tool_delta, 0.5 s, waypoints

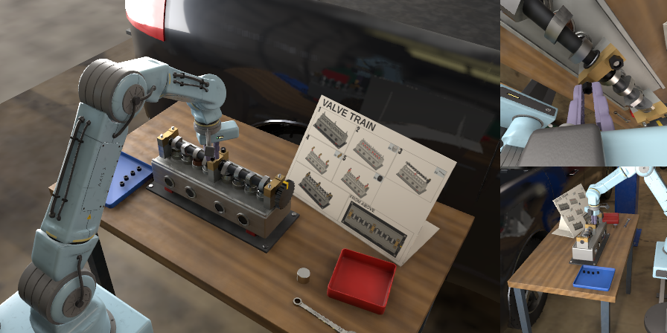R -109 836 1045, 1 100 0, 95 -1 32, 12. Base. Camera 1030, 0 64 77, 100 0 0

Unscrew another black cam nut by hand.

R497503501499500379488 B500500500
